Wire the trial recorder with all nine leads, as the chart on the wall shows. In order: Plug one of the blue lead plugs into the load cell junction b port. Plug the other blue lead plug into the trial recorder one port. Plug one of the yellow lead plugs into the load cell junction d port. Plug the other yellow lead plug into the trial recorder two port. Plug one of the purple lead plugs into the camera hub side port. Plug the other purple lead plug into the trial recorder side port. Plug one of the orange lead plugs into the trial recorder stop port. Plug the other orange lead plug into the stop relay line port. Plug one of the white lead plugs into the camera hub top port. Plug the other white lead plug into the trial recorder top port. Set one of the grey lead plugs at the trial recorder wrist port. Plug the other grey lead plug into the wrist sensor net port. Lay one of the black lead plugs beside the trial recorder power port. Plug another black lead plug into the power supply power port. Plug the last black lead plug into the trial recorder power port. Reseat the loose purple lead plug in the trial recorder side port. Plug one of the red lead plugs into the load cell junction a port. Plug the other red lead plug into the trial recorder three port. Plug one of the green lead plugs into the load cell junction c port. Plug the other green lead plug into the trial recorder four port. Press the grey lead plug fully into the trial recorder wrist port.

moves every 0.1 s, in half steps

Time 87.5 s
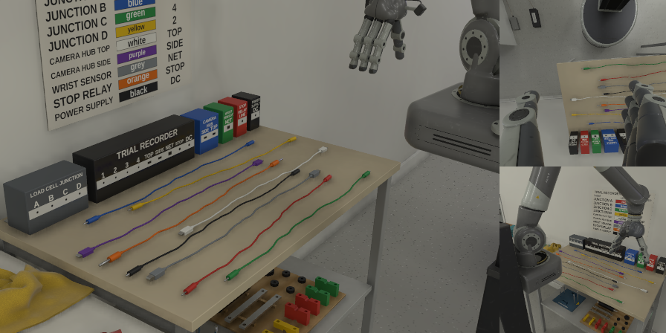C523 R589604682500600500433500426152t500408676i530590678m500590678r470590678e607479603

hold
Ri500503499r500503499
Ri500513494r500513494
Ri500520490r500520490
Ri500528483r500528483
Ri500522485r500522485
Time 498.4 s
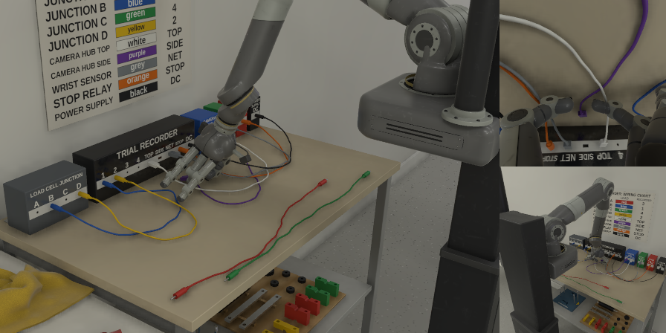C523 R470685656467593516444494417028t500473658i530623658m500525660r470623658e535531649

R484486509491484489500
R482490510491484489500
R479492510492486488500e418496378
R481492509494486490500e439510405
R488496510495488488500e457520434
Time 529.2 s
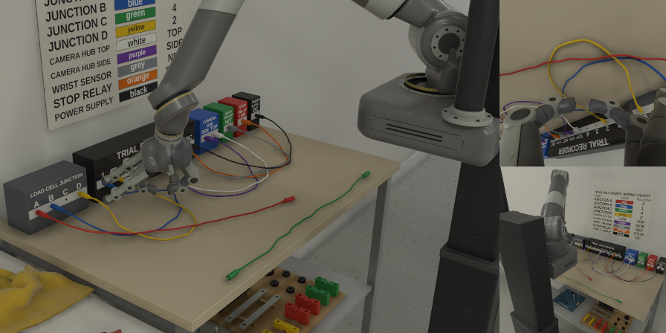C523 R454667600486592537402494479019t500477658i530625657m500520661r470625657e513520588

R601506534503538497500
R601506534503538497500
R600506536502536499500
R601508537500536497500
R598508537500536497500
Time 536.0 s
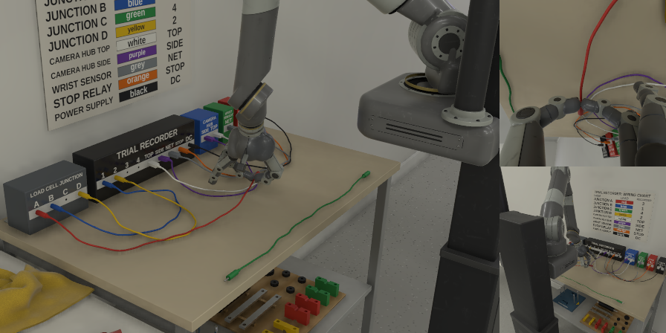C523 R503672631503591541404491526000t500484658i530597675m500507661r470596676e518512589

R425492499500446506500t500510494m500484490
R425494499498448504500e501498502
R425494499498450504500e505494549
R420496503498448504500
R415498502497446505500
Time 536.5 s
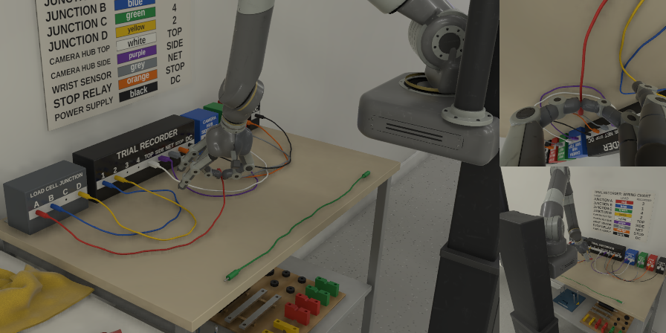C523 R481670631481591536404489476000t500484659i530595676m500507661r470595676e518512591

R412500502497446505500
R407502506497446505500
R404506509495446504500
R401508511495446504500
R404510514495454504500
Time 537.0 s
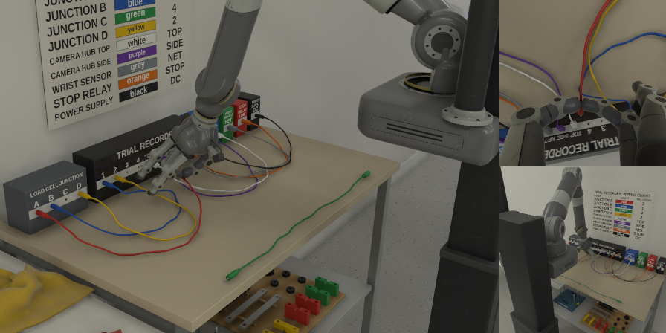C523 R456672631464592518428486432000t500484659i530595676m500507661r470595676e518517608

R409514518495466504500
R425516517497482503500
R442514518
R459512514
R474510512
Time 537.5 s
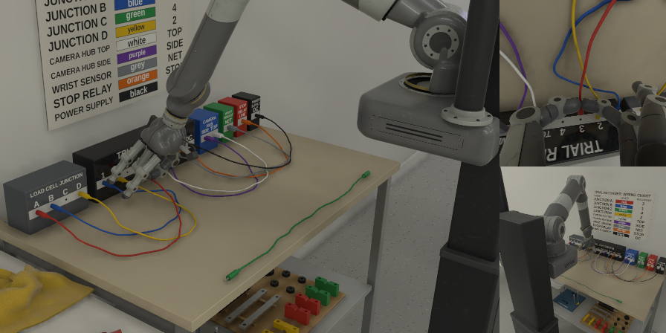C523 R437675636461592511440484422000t500484659i530595676m500507661r470595676e513528612

R487506509i500499500m500485491r500499500
Rt500507496i500499501m500489493
Rt500505497m500491495
hold
hold
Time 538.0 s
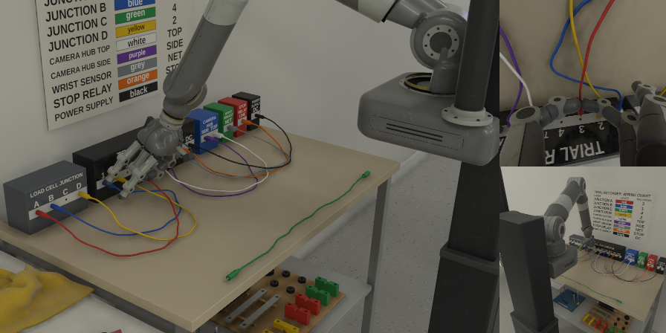C523 R435676637461591511440483422000t500484659i530594677m500507661r470594676e512529612

R500500500500498500500
hold
hold
hold
R495500504
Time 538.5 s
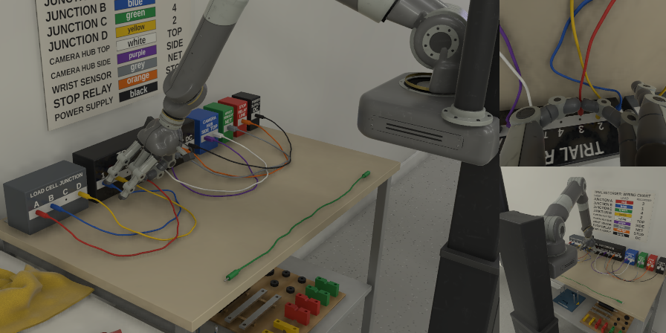C523 R435676637461591510441483421000t500484659i530594677m500507661r470594676e513529612

R491498508497500500500
R489498509
R489500509
hold
R498498501
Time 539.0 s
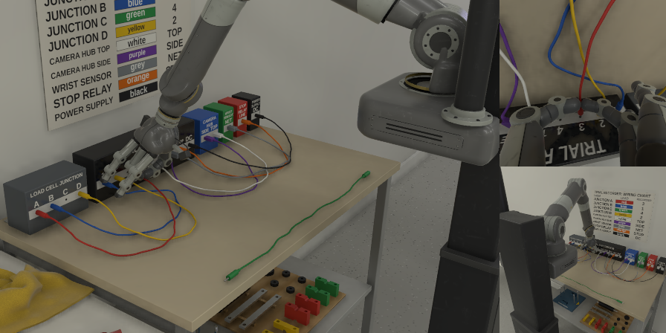C523 R433676639461592509441482421000t500484659i530594677m500507661r470594676e512531613

hold
hold
R500500500
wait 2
R498500501
hold
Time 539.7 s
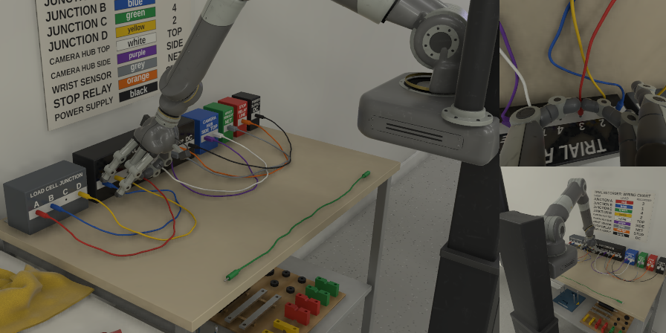C523 R433676639461592509441482421000t500484659i530594677m500507661r470594676e512531613

R498500501
R497500503
R495500504
R494500505
R494500505500498500500
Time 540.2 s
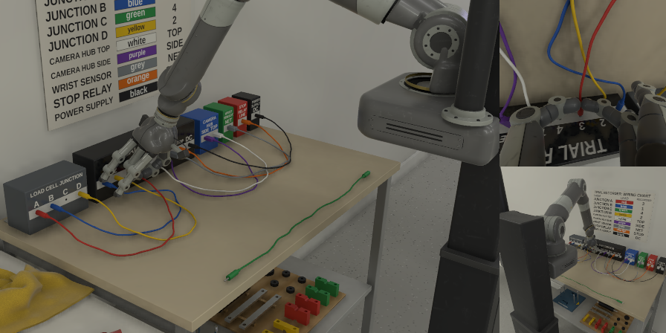C523 R432676639461592509441482421000t500484659i530594677m500507661r470594676e512532613

R492500507500496500500t500506497i500501499m500490494r500501500
R491500508500494500500t500507496m500489493e498506504
R489498509500490500500t500508495m500487492e500506506
Rt500509495m500486491
Rt500510495m500484490
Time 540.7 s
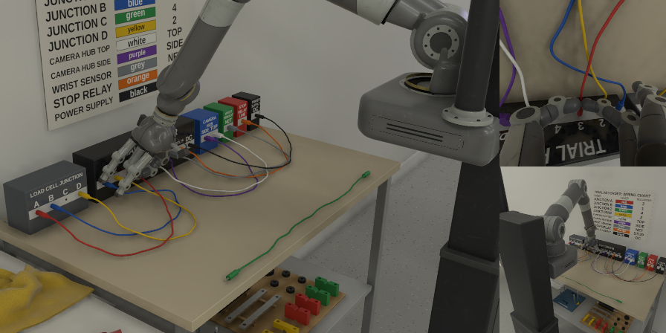C523 R431676640461592506445483418000t500484658i530595676m500507661r470595676e512533614

R494498505t500510494
Rm500484489
Rt500512493m500481487
R491496508501498502500t500516490i500501500m500475481r500501499
R489496509501496502500m500474481
R486496512500496500500t500517489i500499500m500474480r500499500
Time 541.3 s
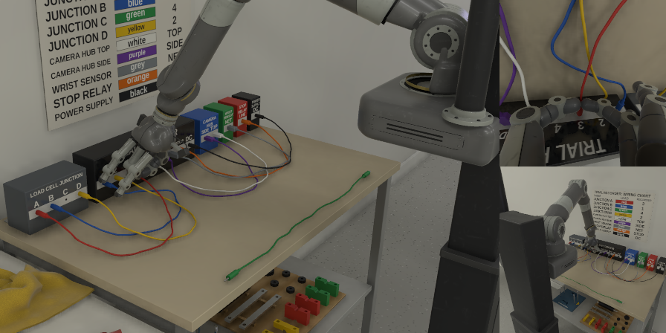C523 R431676640461592506446483417000t500484658i530596676m500507661r470595676e512533614

R484496512500496500500r500499500
R482494513
R479494515
R481498511
R479496513
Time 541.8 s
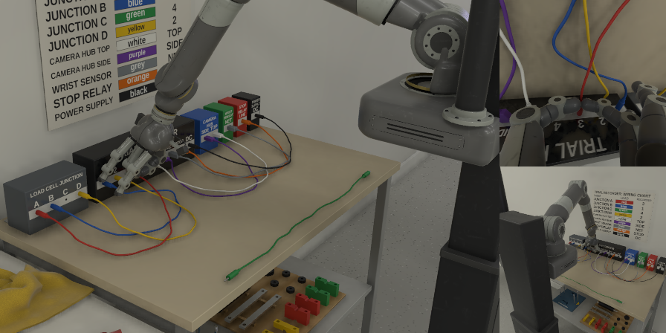C523 R430676641462592505448483417000t500485658i530594676m500508661r470594676e511534614

hold
hold
R476496515
hold
R475496517
hold
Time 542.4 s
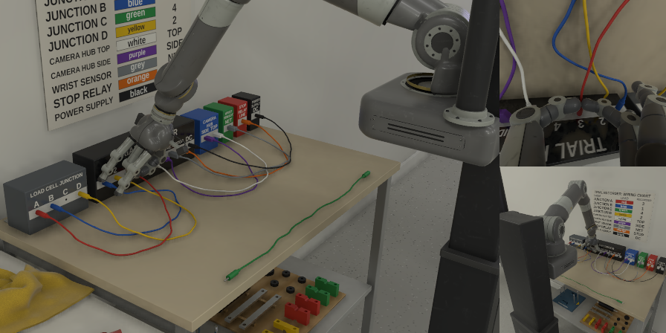C523 R430676641462592505448483417000t500485658i530594676m500508661r470594676e511534614

R475496517501500504500
hold
hold
R488498508
R499498498
